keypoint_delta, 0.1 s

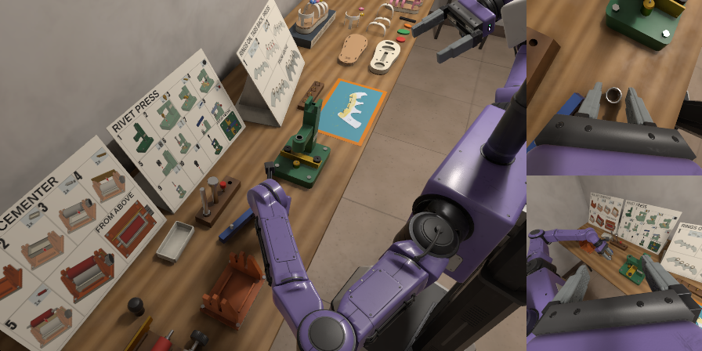R 378 443 791, -85 46 -24, -30 -6 95, 94. L 36 852 634, 11 84 53, 98 0 -21, 44. Base. Camera 1649, 0 75 66, 100 0 0

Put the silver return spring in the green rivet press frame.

R500500500 L501511503500501500500501500 B500500500
